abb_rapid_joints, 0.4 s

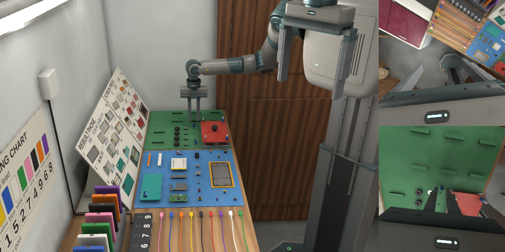R joints -41 35 48 101 -129 90 -83, 146 -693 51, 0 0 -100, -80 60 0, 26. L joints 116 37 -88 112 -64 98 -103, 500 152 562, 0 0 -100, 0 -100 0, 128. Torso joints 938. Base. Camera 1152 577 843, -54 -70 -46, -79 62 -2
T_ROB_R: MoveAbsJ [-41.2,34.8,48.3,100.7,-128.7,89.8,-82.8], vmax, fine, tool0;
T_ROB_R: g_MoveTo 25.9;
T_ROB_L: MoveAbsJ [115.8,36.9,-87.8,111.9,-64.0,98.3,-102.6], vmax, fine, tool0;
T_ROB_L: g_MoveTo 128.0;
Set_torso [937.8];
Set_base [0.0,0.0,0.0];

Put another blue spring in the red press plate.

T_ROB_R: MoveAbsJ [-39.7,34.1,45.2,96.9,-130.4,86.0,-84.0], vmax, fine, tool0;
Set_base [0.0,-0.1,0.0];
